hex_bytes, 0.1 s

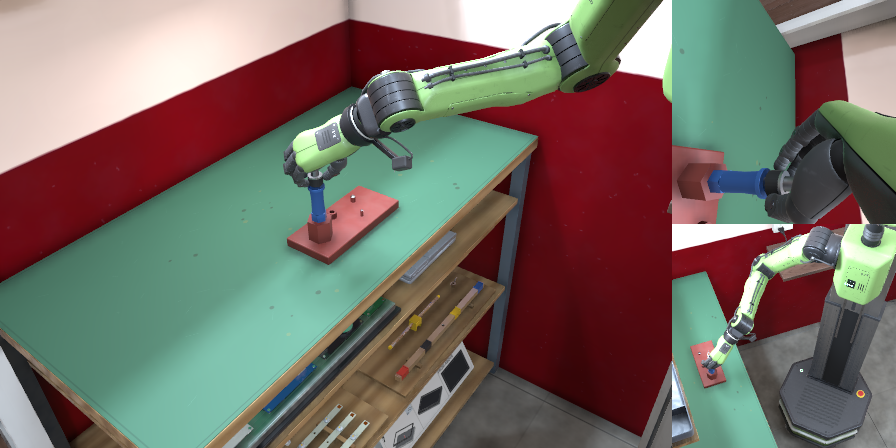R -62 533 886, -15 80 58, -97 0 -24, 23, tips 15 27 124, 21 65 126, 4 65 125, -13 66 122. Base. Camera 680, -3 58 81, 100 5 0

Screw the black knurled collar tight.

8087FF7FF6AC73B69CD2A80180D8008008178008017ED8008007ED800800800800
